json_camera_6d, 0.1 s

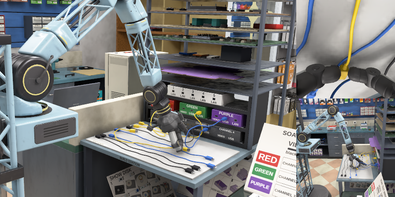R 146 217 1562, 42 88 23, 15 -31 94, 10, tips 0 -19 158, 30 118 163, 0 13 159, -30 113 167. Base. Camera 579, 3 -97 -23
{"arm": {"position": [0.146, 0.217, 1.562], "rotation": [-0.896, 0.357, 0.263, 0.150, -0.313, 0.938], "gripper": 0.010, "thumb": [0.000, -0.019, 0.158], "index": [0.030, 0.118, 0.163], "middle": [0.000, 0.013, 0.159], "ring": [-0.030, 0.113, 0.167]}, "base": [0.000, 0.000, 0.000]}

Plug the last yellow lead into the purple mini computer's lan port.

{"arm": {"position": [0.146, 0.217, 1.562], "rotation": [-0.896, 0.357, 0.263, 0.151, -0.313, 0.938], "gripper": 0.000, "thumb": [0.000, -0.015, 0.157], "index": [0.030, 0.116, 0.164], "middle": [0.000, 0.009, 0.158], "ring": [-0.030, 0.117, 0.163]}, "base": [0.000, 0.000, 0.000]}
